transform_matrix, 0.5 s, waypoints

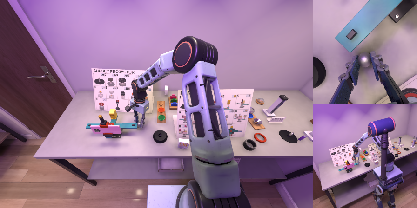R 469 245 34, -15 9 -99, 49 87 1, 27. Base. Head 0 46. Camera 1 135 695, 70 0 -72, 0 -100 0
matrix: -0.857 0.495 -0.145 0.469 0.486 0.869 0.092 0.245 0.171 0.008 -0.985 0.034; gripper: 0.027
base: 0.000 0.000 0.000
head: 0.000 0.799

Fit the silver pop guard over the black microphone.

matrix: -0.857 0.494 -0.144 0.459 0.486 0.869 0.092 0.260 0.171 0.008 -0.985 0.181; gripper: 0.000
